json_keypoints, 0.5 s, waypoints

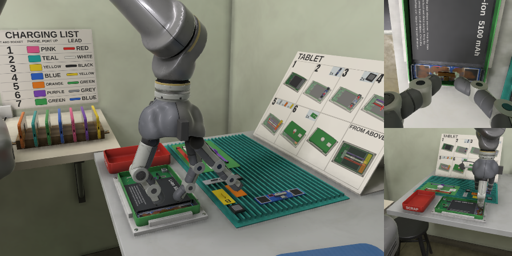R 393 -358 857, -6 1 -100, 98 -18 -6, 17, tips 0 -21 176, 30 124 157, 0 19 178, -30 124 158. Camera 146 -830 1152, 51 81 -31, 85 -53 0
{"arm": {"points": [399.7, -359.3, 977.0, 374.8, -354.5, 858.2, 410.9, -361.0, 856.1], "thumb": [0.0, -21.3, 175.7], "index": [30.3, 124.3, 157.1], "middle": [0.0, 18.8, 178.3], "ring": [-30.3, 123.7, 158.0]}}

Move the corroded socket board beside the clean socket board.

{"arm": {"points": [398.9, -359.0, 957.4, 374.2, -354.6, 838.7, 410.3, -361.0, 836.6], "thumb": [0.0, -21.4, 175.7], "index": [30.3, 124.3, 157.0], "middle": [0.0, 18.5, 178.4], "ring": [-30.3, 125.1, 157.3]}}
